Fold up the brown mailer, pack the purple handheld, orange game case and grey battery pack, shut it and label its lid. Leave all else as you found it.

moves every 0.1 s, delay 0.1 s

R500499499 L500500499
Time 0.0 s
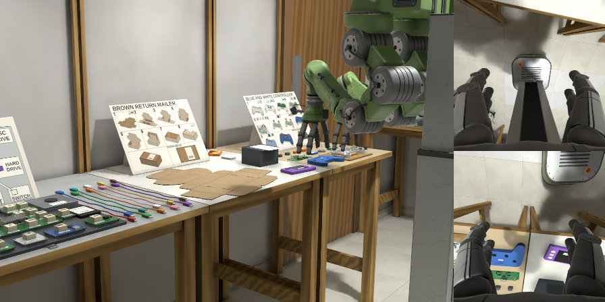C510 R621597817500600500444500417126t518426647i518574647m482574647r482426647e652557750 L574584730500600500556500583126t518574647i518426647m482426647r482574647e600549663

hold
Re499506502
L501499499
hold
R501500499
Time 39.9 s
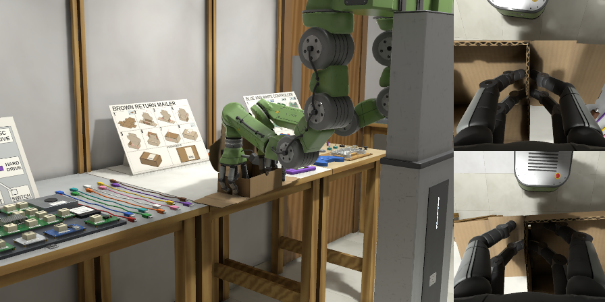C510 R543618752516598487438500421045t518471647i518532646m482502641r482489645e601561725 L505619716500600501439500421002t518505645i518488646m482493645r482507645e551574656

Lt500497499i500513495r500483491
hold
hold
Li500506497m500511496r500490495
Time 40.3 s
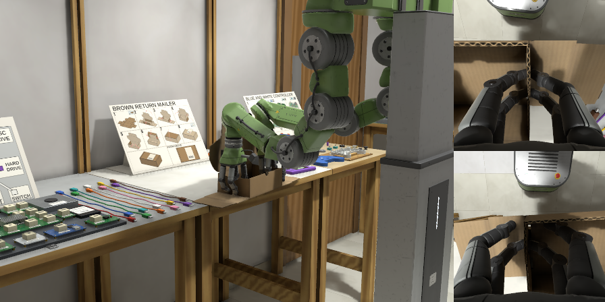C510 R543618752516598487438500421045t518471647i518532646m482502641r482489645e601561725 L505619715500600500439500421000t518507646i518492646m482493644r482506644e551574656

L500502500499501500500t500493497i500509495m500515493r500486492
R503501497500502500500 L499502500499502500500t500491496i500512494m500516492r500484491
R504501495500504500500 L498501501500503499500t500489494i500514492m500516491
R505500494500506500500 L497501502500504499500t500488493i500517491
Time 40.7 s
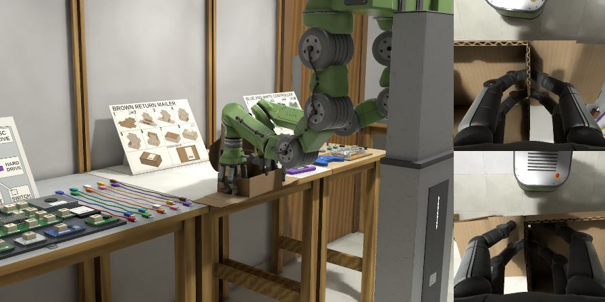C510 R543618752516598487437500423045t518471647i518532646m482502641r482489645e601561725 L505619716500600500437500422000t519506646i518492646m482493644r482507644e551573656

R506500494499507500500 L497500503500505500500t500488493m500516491
R505501494499505500500 L498500502500504500500
R504501496500503500500 L499500501
hold
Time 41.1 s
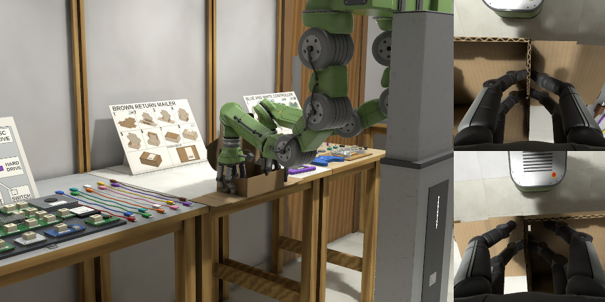C510 R544618750515598486431500428045t518471647i518532646m482502641r482489645e604562724 L504619717500600500433500426000t519505645i518492645m482493643r482506644e550573657

hold
hold
Rm500499500r500509497 L500504500
Rm500499500r500501500 L500507500
Rt500499500i500501500m500500499r500499500 L501508499
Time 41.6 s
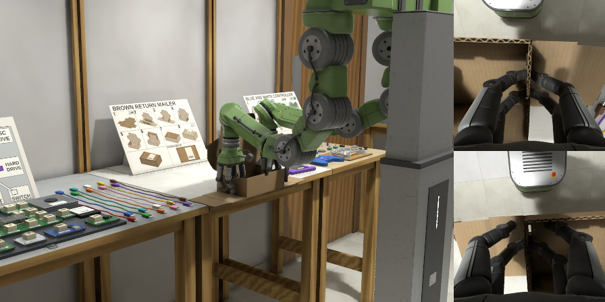C510 R545618750515598486430500428045t518471647i518532646m482504642r482489645e604562724 L503619717500600500433500426000t519505645i518492645m482493643r482506643e550573657

R500498500t500498500i500502500m500500499r500498500 L501508499
R499487501t500497500i500503500m500501500r500498500 L501509499
R499474503t500496500i500504500m500502500r500498500 L501510499t500499500i500505498m500508498r500492498
R500462506t500493499i500508500m500515502r500487500 Lt500498500i500508497m500511498r500488497
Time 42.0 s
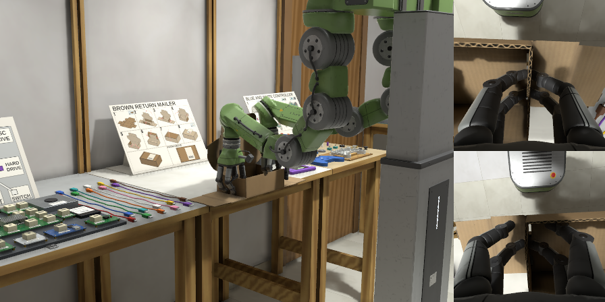C510 R545614750515598486430500428049t518468647i518534646m482505642r482486646e604561724 L503619717500600501433501426000t518505645i518492645m482493642r482507643e550573657

R504456509499500501500t500496500i500506501m500523504r500483501 Lt500497501i500512497m500510499r500489498
R516467514497500507500t500500499i500502501m500523504r500485501e518473501 L501508498t500494500i500513496m500511498r500487496e501503499
R529484519495500513500t500503500i500498500m500515502 Lt500493499m500514495r500485494e501502499
R537494523494500517500i500496500m500508501r500496500 Lt499492497i500516493m500517491r500483491
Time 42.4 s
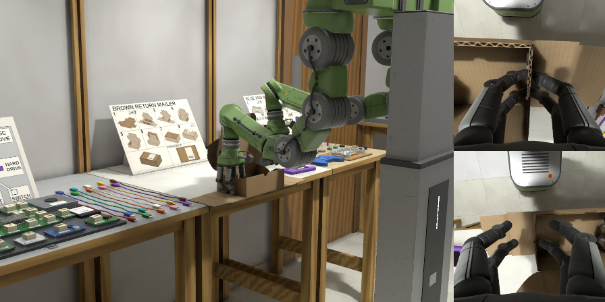C510 R549600754507598484431493428059t518465647i518539647m482527646r482470646e607551725 L503620717500600501433501426000t519506646i518492646m482493646r482507645e549573658

R540498524495500518500i500496500
R538504524495500516500t500501500i500496500m500502500
R534511522495499514500i500497500
R527525520497499509500
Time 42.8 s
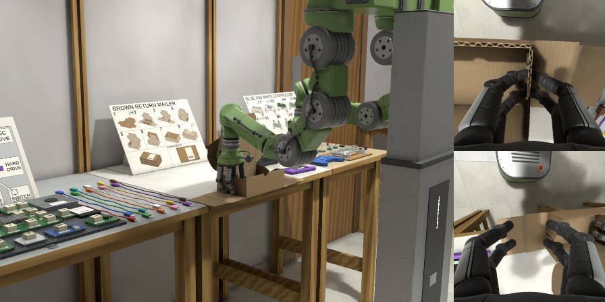C510 R565600764482595476436470430052t518467647i518535647m482532647r482467646e622555721 L503620717500600500433500426000t518506646i518492646m482493645r482506645e549573658

R520538518
R511540512
R504535506
R500529501
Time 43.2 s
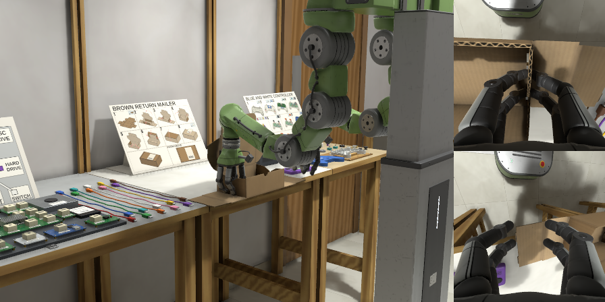C510 R572614770477594474438465430051t518467647i518534647m482533647r482467646e626561721 L503620717500600500433500426000t518506646i518492646m482493645r482506645e549573658

R499524499
R499514499
hold
hold
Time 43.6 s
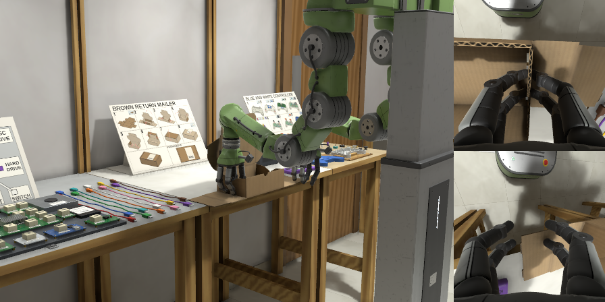C510 R572622770477594474438465430051t518467647i518534647m482533647r482467646e626565720 L503620717500600500433500426000t518506646i518492646m482493645r482506645e549573658

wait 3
R499501500
hold
hold
R495501494500501499500
R491500489500502499500
R490499487
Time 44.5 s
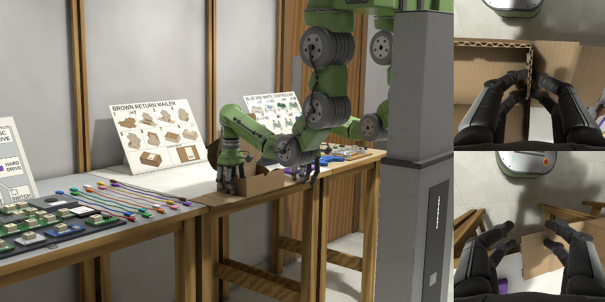C510 R572622770477594475437466430051t518467647i518534647m482533646r482467646e626565720 L503620717500600500433500426000t518506646i518492646m482493645r482506645e549573658

R491498489500501500500
R493494493
R495490496
R496481498
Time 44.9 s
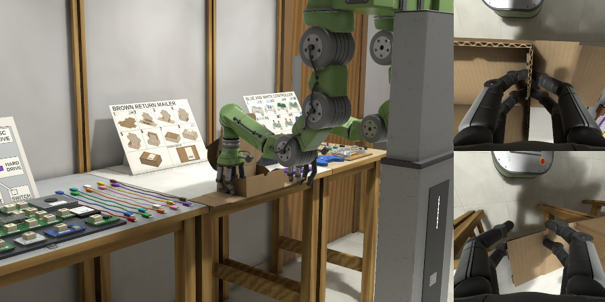C510 R568621765477594475436466431051t518467647i518534647m482532646r482467646e627565718 L503620717500600500433500426000t518506646i518492646m482493645r482506645e549573658

R496475496
R493470493
R490467490r500502500
R486466486
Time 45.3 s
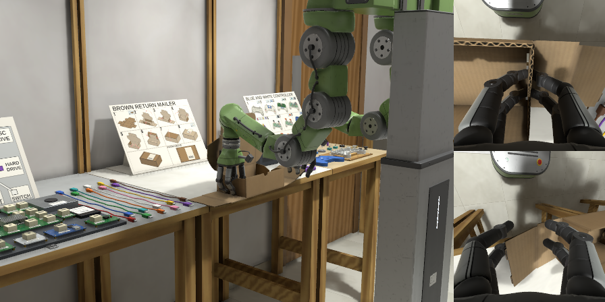C510 R567611764477594475436466431051t518467647i518534647m482532646r482465646e626562718 L503620717500600500433500426000t518506646i518492646m482493645r482507645e549573658

R483467482r500503500
R480470478r500504500
R478474476 Lt500498498i500504498m500508496r500492496
R475479474 Lt500496496i500506497m500512493r500487493
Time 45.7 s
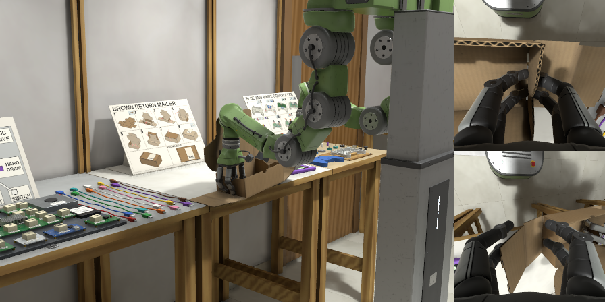C510 R560597757477594476436466431051t518467647i518534647m482532646r482465647e625558717 L503620717500600500433500426000t518506646i518493645m482494645r482507645e549573658

R474483473r500505500 L501509498499501500500t500494495i500508496m500514492r500483491
R476488474 Lt501491494i500511496m500516491
R481493480 Lt501489494i500513496m500516491r500484491
R493498497499500501500 Lt501487494i500511497
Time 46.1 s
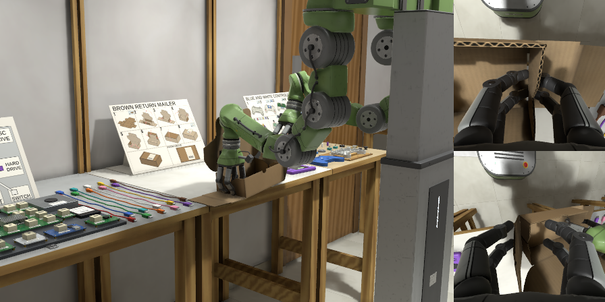C510 R550590746477594476436467431051t518467647i518534647m482532646r482466647e622557718 L503620717500600500433500426000t519507645i518493644m482494643r482507644e549573658

R505501516498500502500r500506499
R514502532497500502500
R520502542498499502500
R522503546498500502500
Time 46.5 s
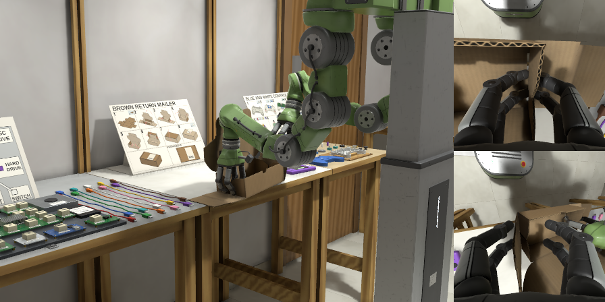C510 R551590751475593473436464432051t518467647i518534647m482533646r482468647e621557720 L503620717500600500432500426000t519506645i518493644m482494643r482508643e549573658

R523503547498500502500 Li500506499m500509497r500488497
R524504547498500502500r500501500e498488521 Li500509498m500512496e502503498
R525507545499500502500r500498500e499489521 Li500512497m500512496e502504498
R527513541500500501500r500497500 Lm500513495r500487495
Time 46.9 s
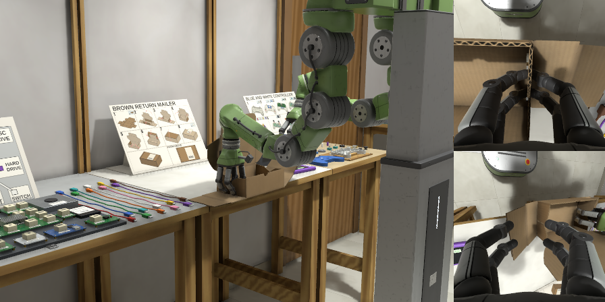C510 R560591770472591469438459433051t518467647i518534647m482533646r482470646e620553728 L503620717500600500432500426000t519506644i518492645m482493644r482507644e549573658

R528520536 Li500512497m500515493r500485493
R518528527 Li500512497m500516492r500484492
R507534519
R498533511
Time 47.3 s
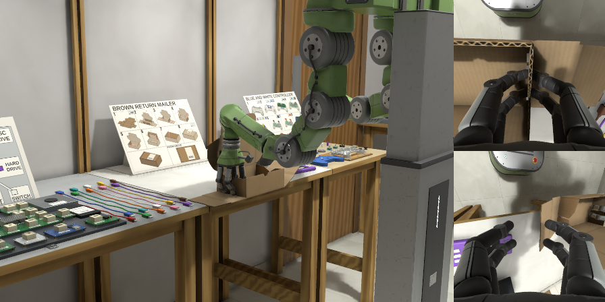C510 R571599785471590468439457434051t518467647i518534647m482533646r482468646e620552736 L503620717500600500432500426000t519506645i518493645m482494644r482507644e549574658

R495527505
R495515501
R498505499
hold
